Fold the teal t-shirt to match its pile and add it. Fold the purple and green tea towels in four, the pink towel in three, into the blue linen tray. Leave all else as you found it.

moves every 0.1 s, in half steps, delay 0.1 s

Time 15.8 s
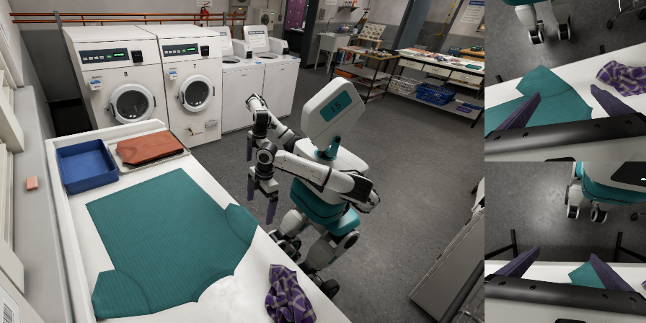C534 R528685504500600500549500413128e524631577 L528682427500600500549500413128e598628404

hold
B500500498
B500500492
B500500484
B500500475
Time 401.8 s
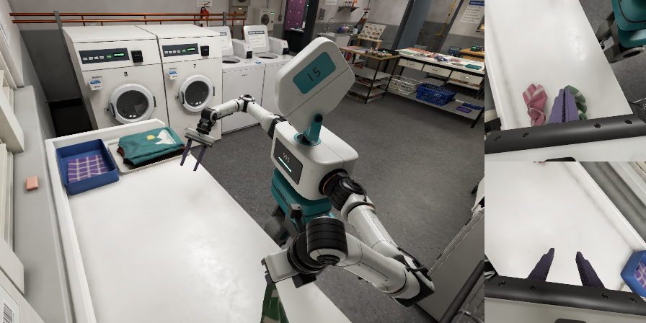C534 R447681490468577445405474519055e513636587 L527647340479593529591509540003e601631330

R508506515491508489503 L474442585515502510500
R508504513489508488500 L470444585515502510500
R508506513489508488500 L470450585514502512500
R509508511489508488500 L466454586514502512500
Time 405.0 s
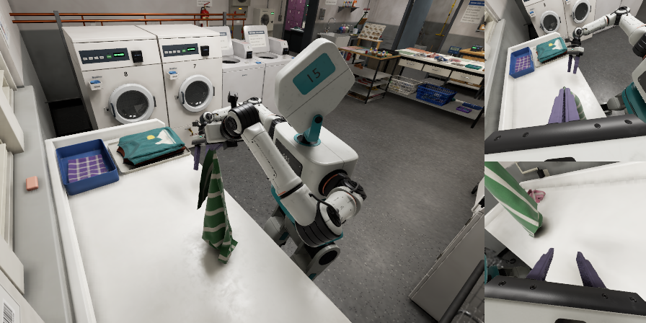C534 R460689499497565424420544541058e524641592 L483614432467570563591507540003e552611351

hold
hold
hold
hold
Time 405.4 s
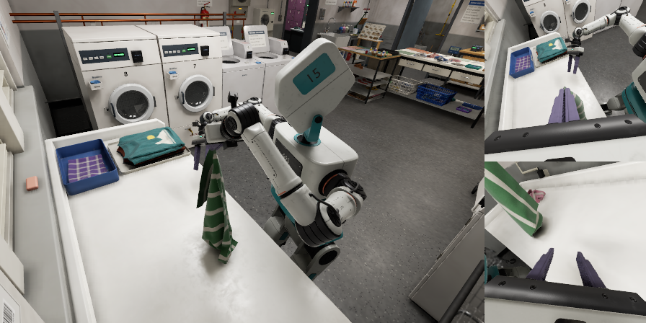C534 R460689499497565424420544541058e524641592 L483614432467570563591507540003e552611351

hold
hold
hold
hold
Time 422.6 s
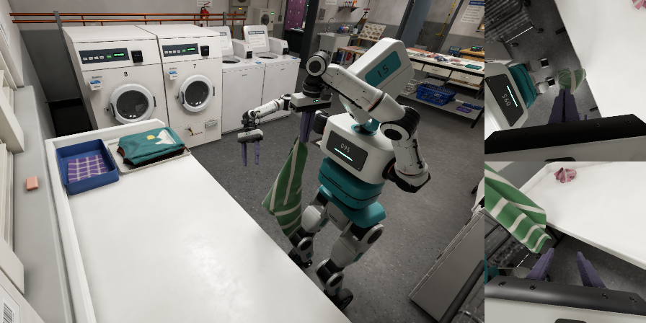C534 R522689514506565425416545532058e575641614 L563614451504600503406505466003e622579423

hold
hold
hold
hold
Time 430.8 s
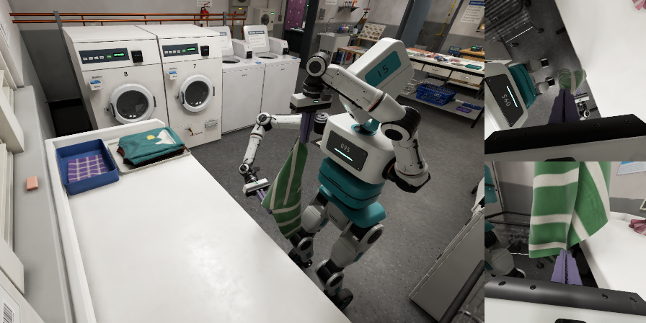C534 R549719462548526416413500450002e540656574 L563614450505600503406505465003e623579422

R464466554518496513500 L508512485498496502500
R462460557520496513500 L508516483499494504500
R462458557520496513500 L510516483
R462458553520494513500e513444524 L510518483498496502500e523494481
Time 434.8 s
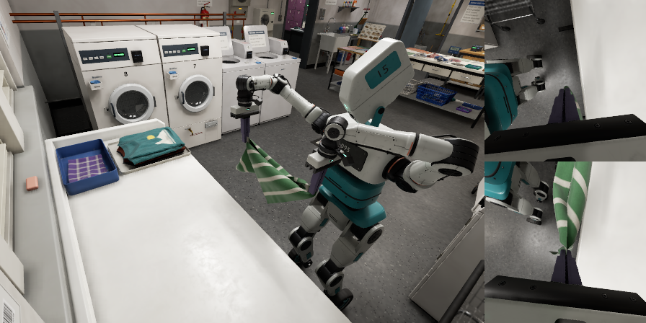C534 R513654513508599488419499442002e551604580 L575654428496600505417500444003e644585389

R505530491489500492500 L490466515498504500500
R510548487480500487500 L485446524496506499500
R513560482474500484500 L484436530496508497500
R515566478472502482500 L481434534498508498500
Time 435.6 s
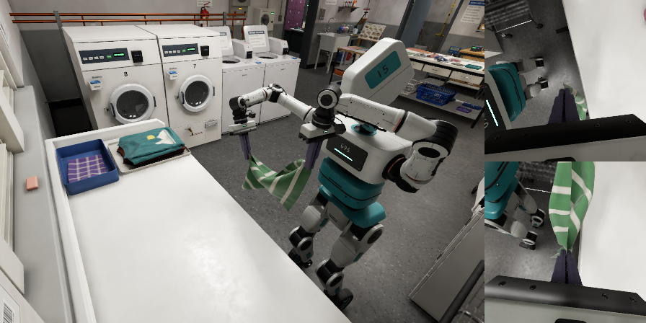C534 R519676504526587459418498443002e549620589 L568633438498600503412500452003e636579402

R527562463474502482500 L484462528498504498500
R530562462476500485500 L486466528498504498500
R532560462476500485500 L486468530498506500500
R532558460474502482500 L486470530498506500500
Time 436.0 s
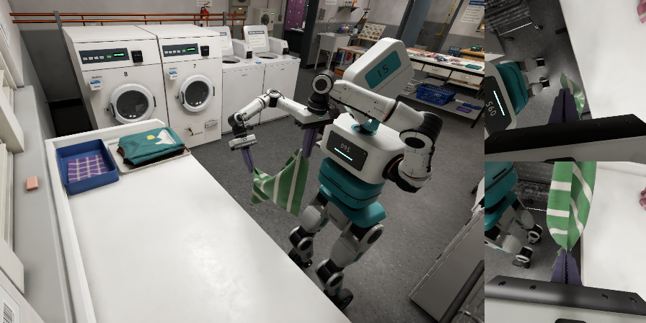C534 R525689496537574444418498443002e549628591 L565624445500600501410500455003e631578410

R534558458474502482500 L486474530498506500500
R534558460476502483500 L484478530498506498500
R534556460476502483500 L483478532500506498500
R534554460474504482500 L485480534502506498500
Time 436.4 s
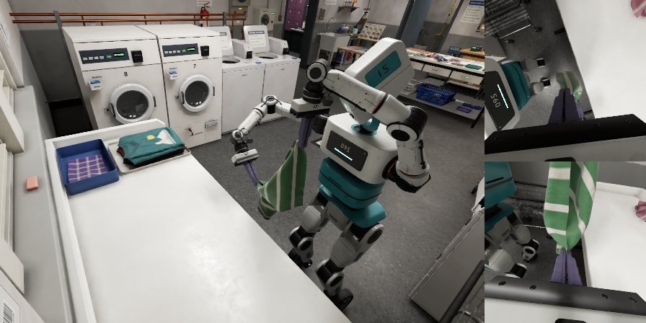C534 R531701489544559433417499444002e546636589 L562619450500600500409500459003e625578419

R534552460472506484500 L485482536503506496500
R536550461472506484500e491552479 L485482538503506496500
R533548464474506482500 L485486536503506496500e478512557
R528540470480504485500 L488492527e490504557
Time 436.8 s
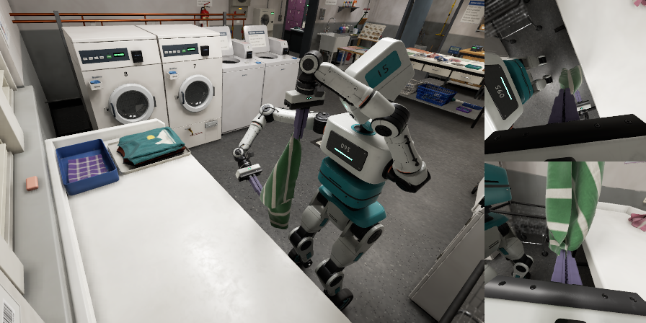C534 R540713479549535420415499448002e544648585 L559615459503600502407504464003e619580430

R521528477485504490500 L491494519502502498500e499500550
R512514488 L497494510e502498531
Le503498506
R500500500500500500500 L500500498500500502500
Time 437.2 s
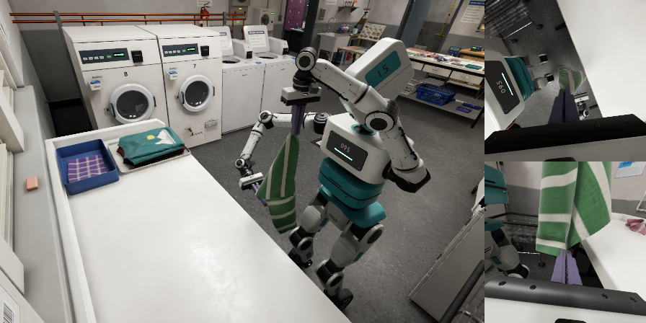C534 R543719475549525416414500450002e543656581 L557613463505600503406505465003e617580440

hold
hold
hold
hold
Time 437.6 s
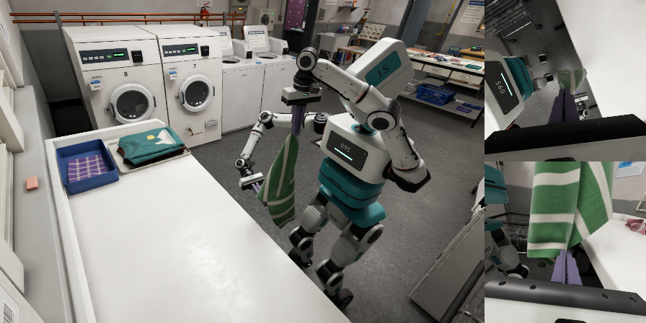C534 R543719475549525416414500450002e543656581 L557614463504600503406505465003e618580439

hold
hold
hold
hold
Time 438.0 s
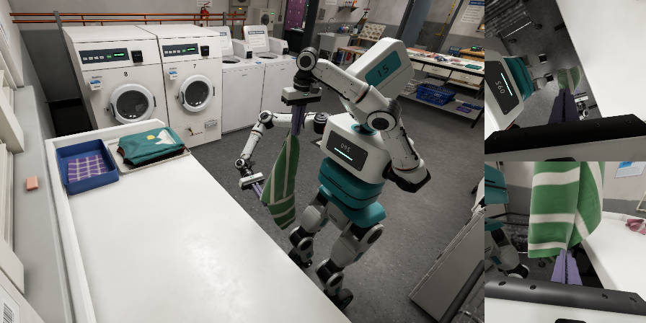C534 R543719475549525416414500450002e543656581 L557614463504600503406505465003e618580439

hold
hold
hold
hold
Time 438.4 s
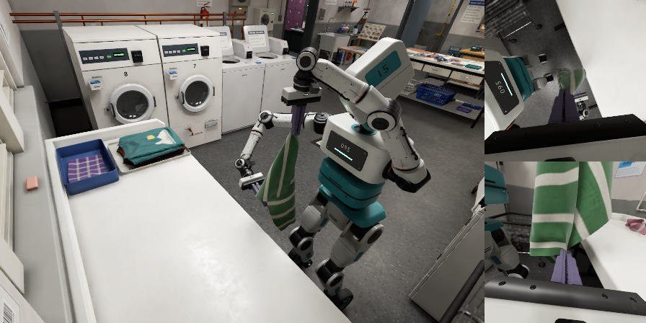C534 R543719475549525416414500450002e543656581 L557614463504600503406505465003e618580439

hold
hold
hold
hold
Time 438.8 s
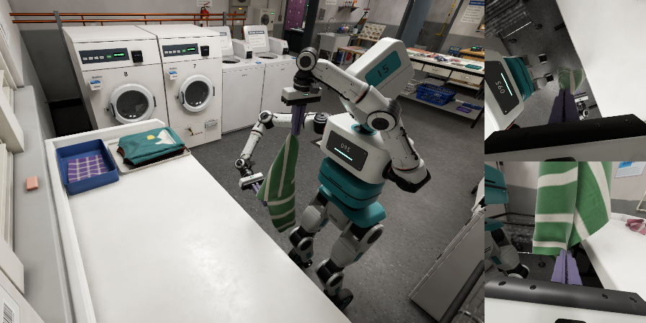C534 R543719475549525416414500450002e543656581 L557614463504600503406505465003e618580439

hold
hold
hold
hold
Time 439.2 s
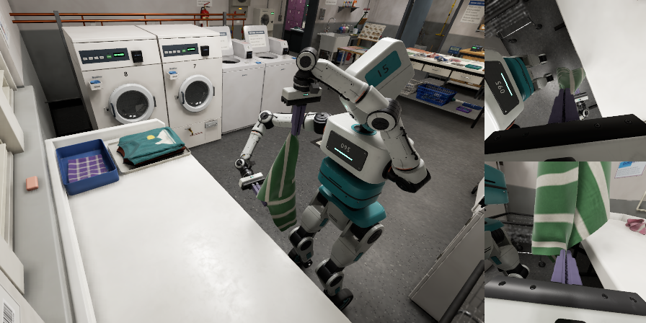C534 R543719475549525416414500450002e543656581 L557614463504600503406505465003e618580439

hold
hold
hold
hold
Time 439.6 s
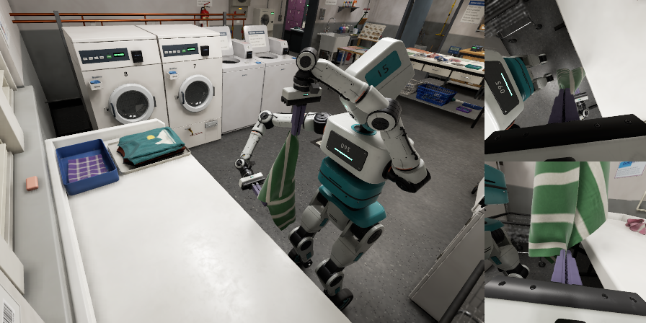C534 R543719475549525416414500450002e543656581 L557614463504600503406505465003e618580439

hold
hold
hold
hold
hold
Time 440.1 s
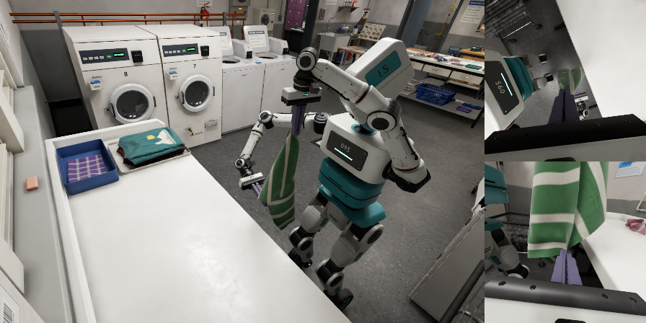C534 R543719475549525416414500450002e543656581 L557614463504600503406505465003e618580439

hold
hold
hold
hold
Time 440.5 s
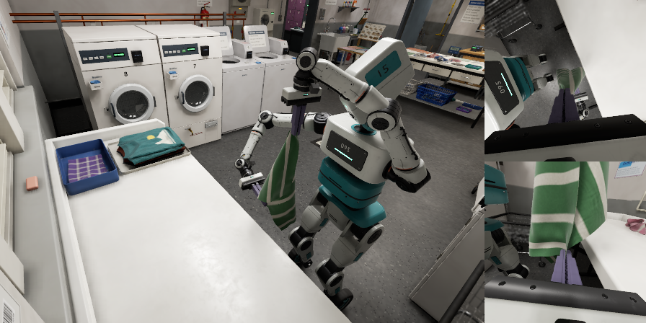C534 R543719475549525416414500450002e543656581 L557614463504600503406505465003e618580439

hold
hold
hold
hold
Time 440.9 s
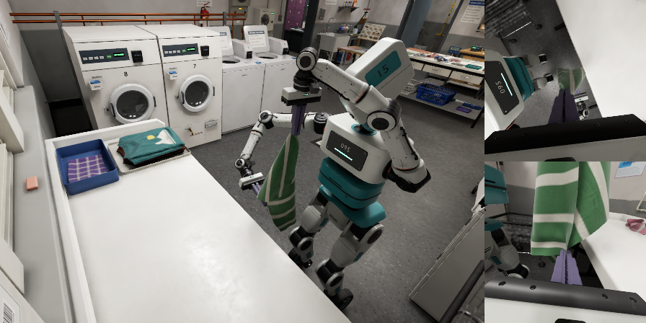C534 R543719475549525416414500450002e543656581 L557614463504600503406505465003e618580439

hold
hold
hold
R500500500500500500522
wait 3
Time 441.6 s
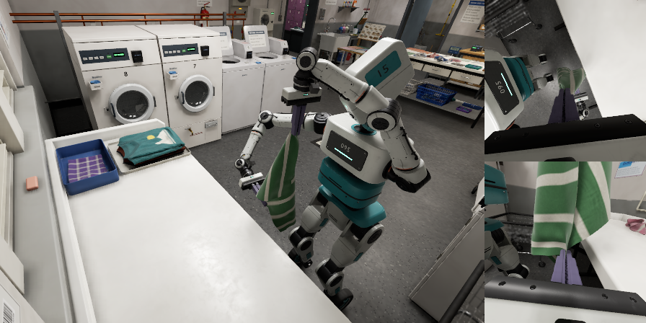C534 R543719475549525416414500450002e543656581 L557614463504600503406505465003e618580439

hold
hold
hold
hold
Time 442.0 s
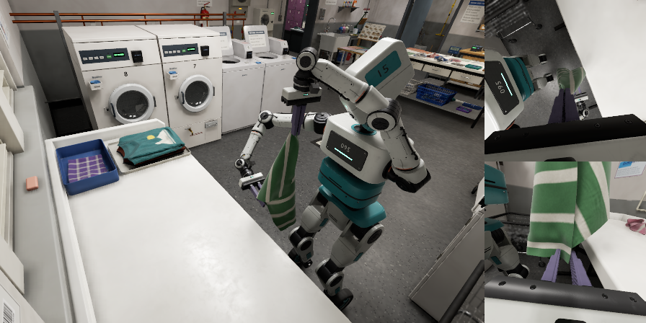C534 R543719475549525416414500450024e543656581 L557614463504600503406505465003e618580439

hold
hold
hold
hold
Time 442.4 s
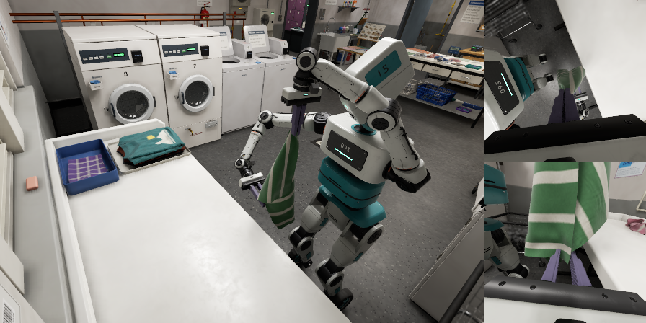C534 R543719475549525416414500450024e543656581 L557614463504600503406505465003e618580439

hold
hold
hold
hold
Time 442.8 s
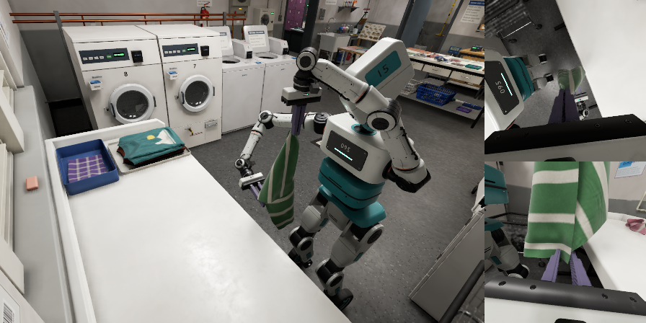C534 R543719475549525416414500450024e543656581 L557614463504600503406505465003e618580439

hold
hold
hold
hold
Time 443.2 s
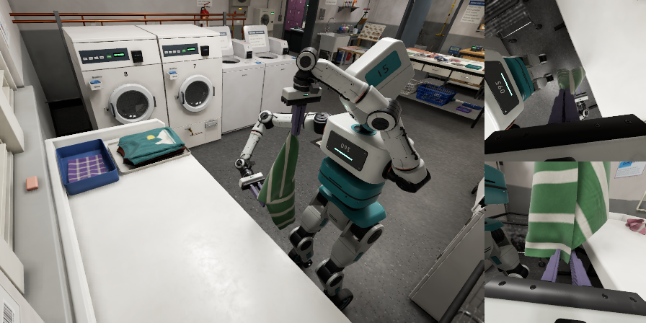C534 R543719475549525416414500450024e543656581 L557614463504600503406505465003e618580439

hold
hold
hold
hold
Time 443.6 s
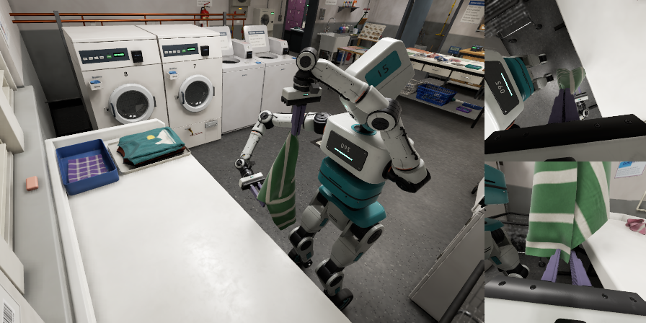C534 R543719475549525416414500450024e543656581 L557614463504600503406505465003e618580439

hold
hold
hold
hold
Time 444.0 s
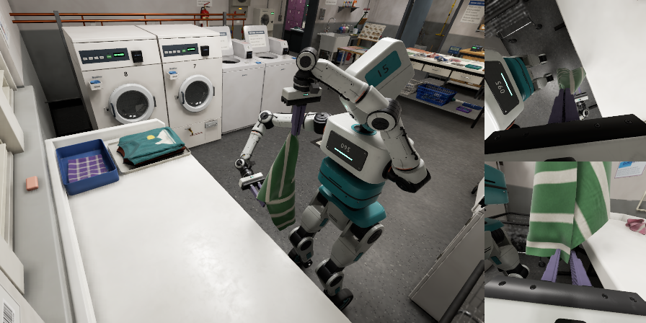C534 R543719475549525416414500450024e543656581 L557614463504600503406505465003e618580439

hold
R497502506
R495506509
R492508511
R495506509
R497504506
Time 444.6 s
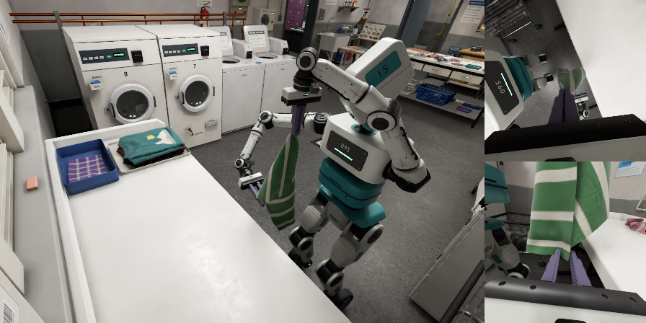C534 R542720476549525416414500450024e544657581 L557614463504600503406505465003e618580439

hold
hold
hold
R500500500500500500476
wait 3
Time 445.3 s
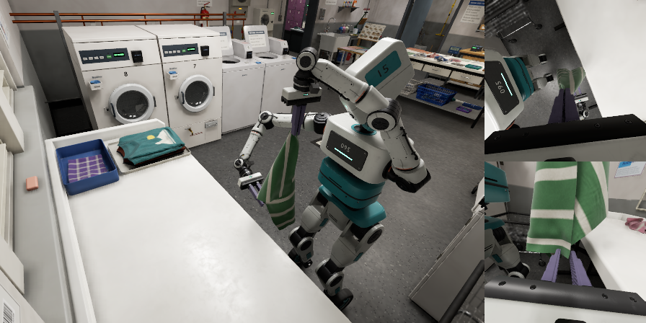C534 R542720477549525416414500450024e544657581 L557614463504600503406505465003e618580439

hold
hold
hold
hold
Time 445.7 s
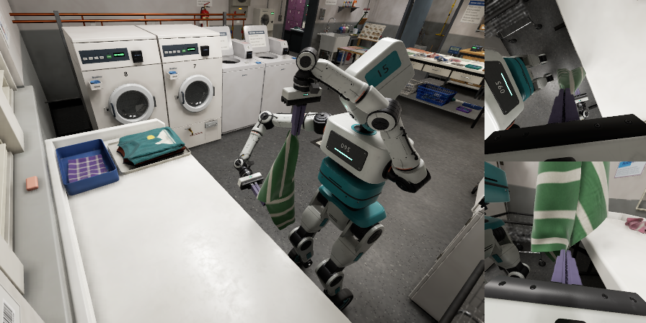C534 R542720477549525416414500450002e544657581 L557614463504600503406505465003e618580439

hold
hold
hold
hold
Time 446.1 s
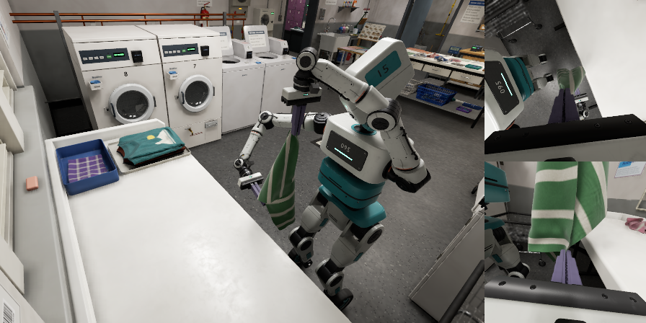C534 R542720477549525416414500450002e544657581 L557614463504600503406505465003e618580439

hold
hold
hold
hold
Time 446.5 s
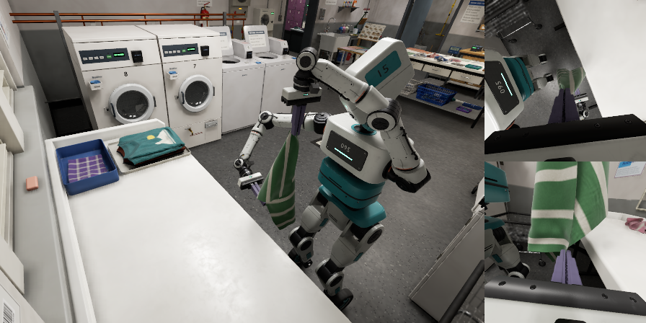C534 R542720477549525416414500450002e544657581 L557614463504600503406505465003e618580439

hold
hold
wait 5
R492492517503498505500 L505502493
R483484534509496507500 L511506481498498502500
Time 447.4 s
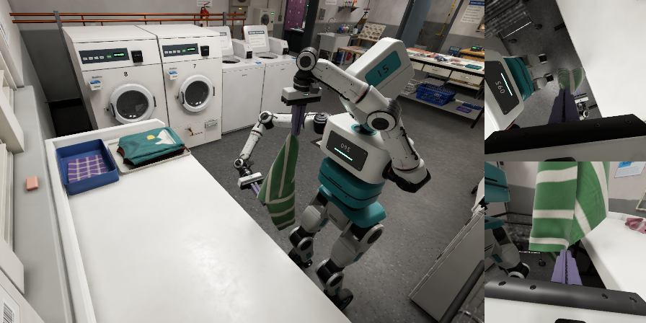C534 R542720477549525416414500450002e544657581 L557614463504600503406505465003e618580439

R474472553515496510500 L516512470497494504500
R471462563518494513500 L521516463497494504500
R469456562522492515500 L524518459497494504500
R470454556522492515500 L522520461497494504500
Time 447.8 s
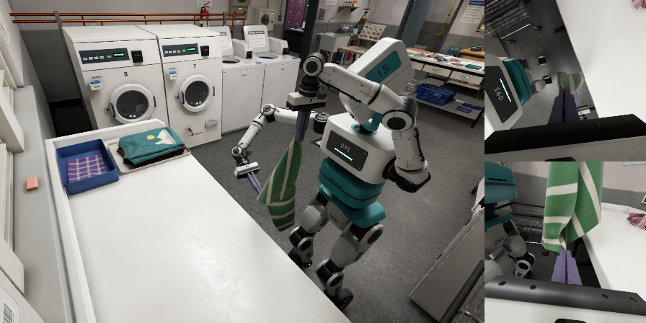C534 R536713489549539422415499447002e546649588 L561617456502600501408502462003e625575432

R471450550524496515500 L519524462500494502500
R472448545526498518500e519456525 L519524462502494500500e517494476
R468442538526498518500e514458516 L519526462502494500500e531496464
R467438534526498518500 L519528464502494502500e530496458
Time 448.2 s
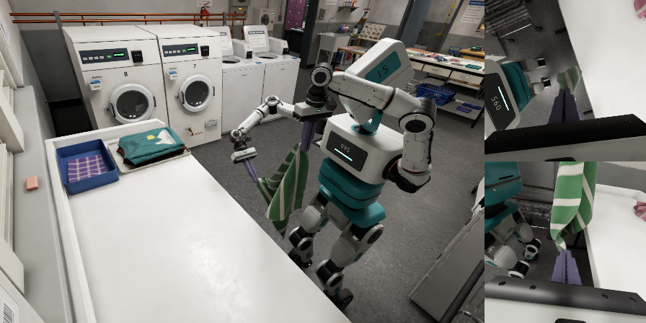C534 R530702500544558432417498445002e551639595 L565622447500600501409501458003e633572423

R466436528526498518500 L517530466502494502500e523500451
R466436526526500518500 L515532466e517510450
R467434522526500518500 L513534467502496500500e516510456
R471432520526498518500 L514534470502494500500e519508462
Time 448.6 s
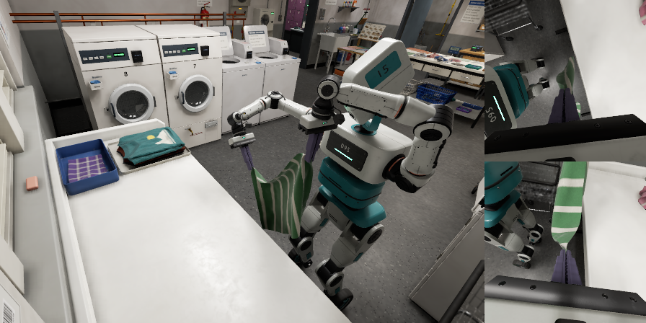C534 R522688506535576445417497444002e552632596 L569629440499600502411500454003e639573413

R475430519528498518500 L514538472502494502500
R477432517528498518500 L512544471502494502500
R480432515528498516500 L512548471502492500500
R480430515526498516500 L512552473502492500500e510522455
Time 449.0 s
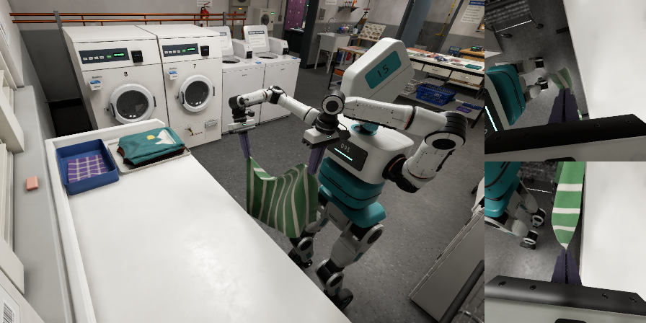C534 R517675510525588460418497443002e551623592 L571637434498600503413500451003e643574405

R480428513526498516500 L512556475502492502500e509526453
R484430510526498516500 L511558477504494503500e511520463
R489444507522498513500 L508550483502494500500e509514477
R491460505517498510500 L506536489502496500500e506510485
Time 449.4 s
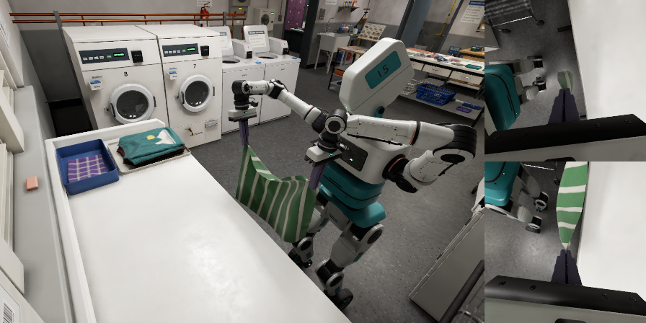C534 R513658513513597480419499442002e549613584 L574650428496600505416500446003e646579396

R495480503 L503518494
hold
R500500500500500500500
L500500500
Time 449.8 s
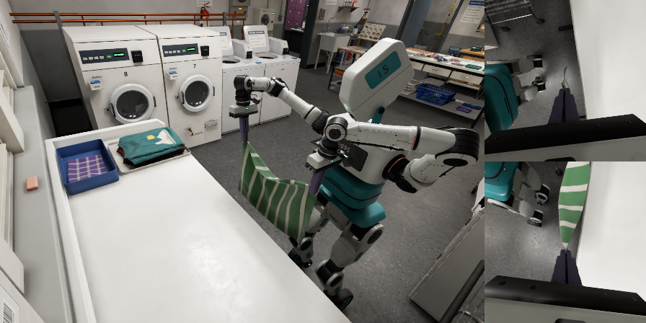C534 R512654513510598486419500441002e549609580 L575654427496600506417500445003e646580394

hold
L500500500
hold
hold
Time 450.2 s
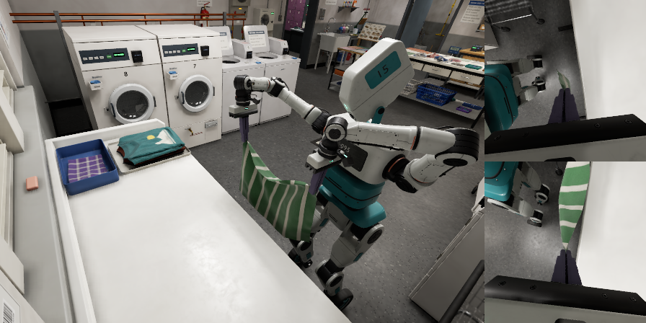C534 R512654513510598486419500441002e549609580 L575654427496600506417500445003e646580394

hold
hold
hold
hold
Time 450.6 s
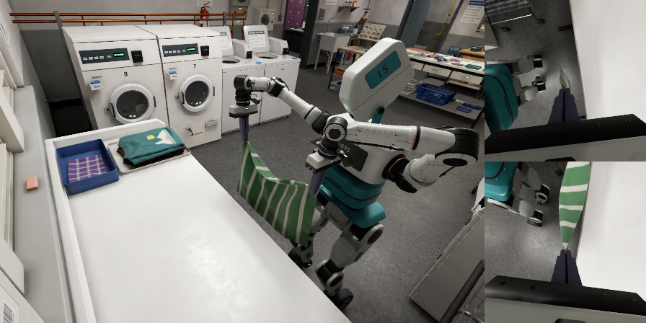C534 R512654513510598486419500441002e549609580 L575654427496600506417500445003e646580394

hold
hold
hold
hold
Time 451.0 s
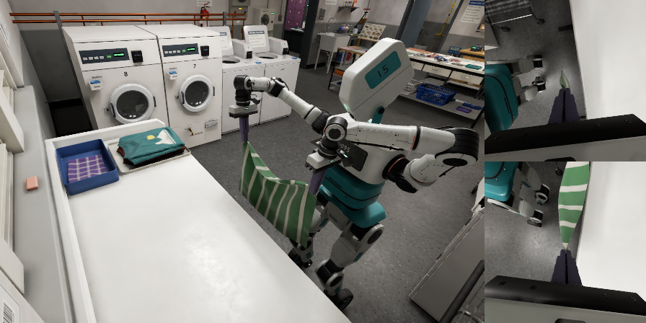C534 R512654513510598486419500441002e549609580 L575654427496600506417500445003e646580394

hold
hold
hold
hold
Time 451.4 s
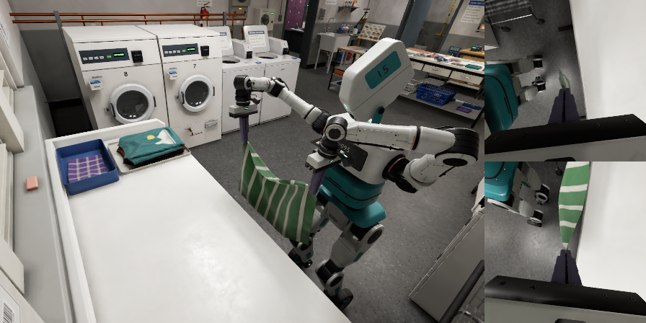C534 R512654513510598486419500441002e549609580 L575654427496600506417500445003e646580394

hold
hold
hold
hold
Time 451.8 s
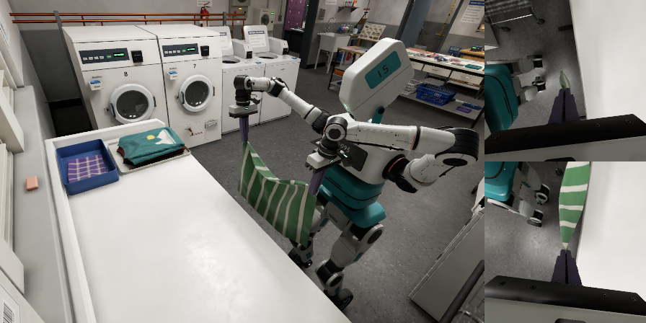C534 R512654513510598486419500441002e549609580 L575654427496600506417500445003e646580394

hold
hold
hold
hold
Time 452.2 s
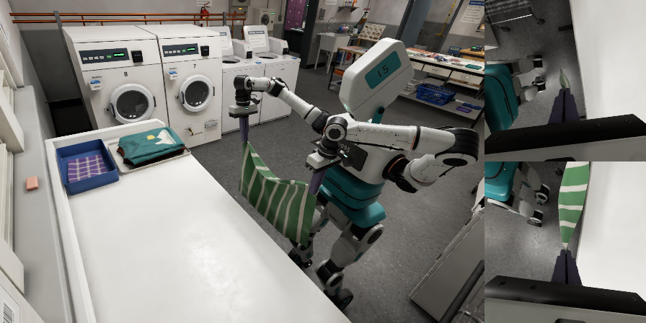C534 R512654513510598486419500441002e549609580 L575654427496600506417500445003e646580394

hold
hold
R497508506 L500512502
R493518509 L497526504500502500500
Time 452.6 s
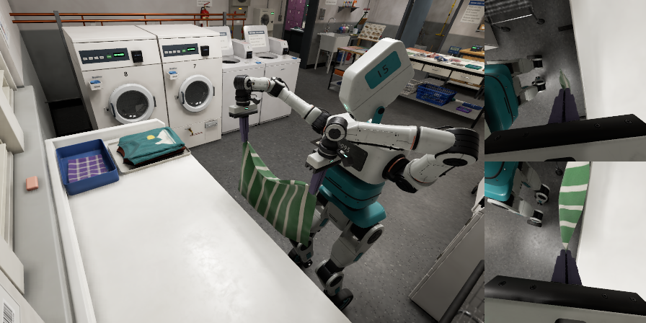C534 R512654513510598486419500441002e549609580 L575654427496600506417500445003e646580394

R488530514502500502500 L495540505500504500500
R485538518 L495550505498506502500
R485542518502500502500e502512512 L495556505500506502500
R485542520 L495556505500506502500
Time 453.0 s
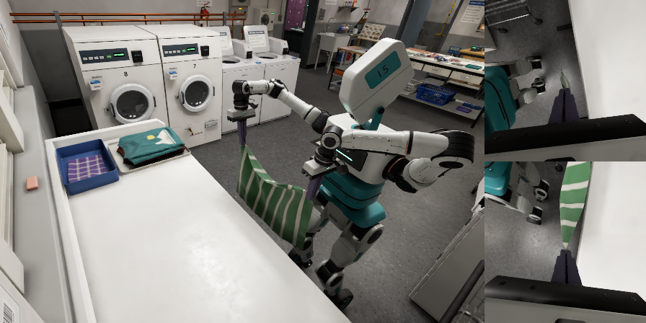C534 R509661517509599487419500441002e549612583 L574663428496600505415499448003e644582393

R487540520502500500500 L495556505500506502500
R487540520504500501500 L495554507500506500500
R488532514 L495544505500506500500
R491522509 L497532504
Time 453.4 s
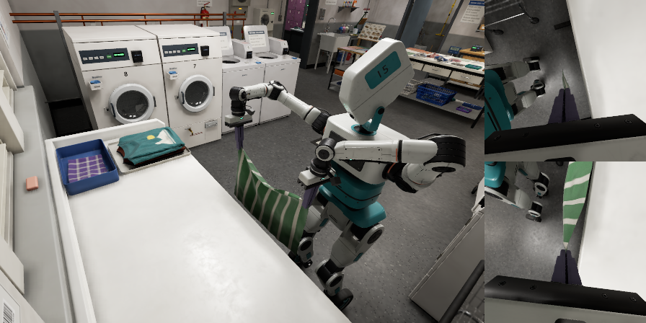C534 R506670521509599489419500441002e549615585 L573675430496600505413499452003e639585392

R495512505 L500516502
R499502504500500502500
hold
hold
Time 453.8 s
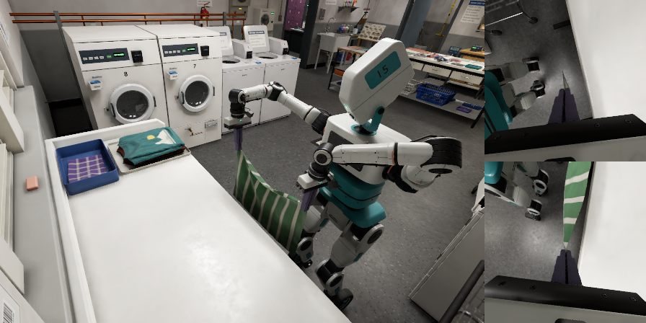C534 R506672522508599489419500441002e549616586 L573679430496600505412499452003e637586392

hold
hold
hold
B503500500
B514500500
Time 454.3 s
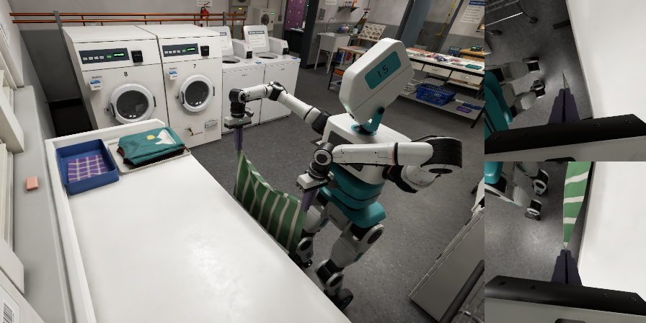C534 R506672522508599489419500441002e549616586 L573678430496600505412499452003e637586392

R498502498 B529500500
B543500500
B551500500
B551500500
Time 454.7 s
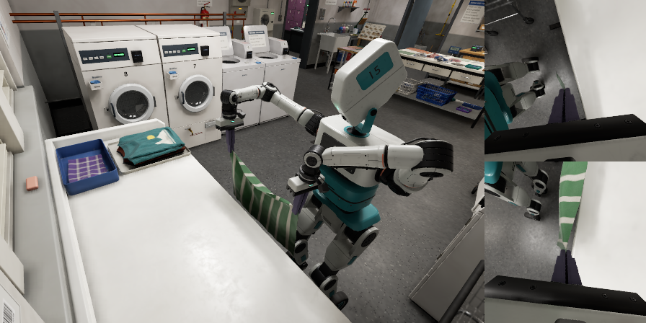C534 R493672515508599489419499441002e539616581 L560678423496600505412499452003e628586387

B542500500
B528500500
B512500500
hold
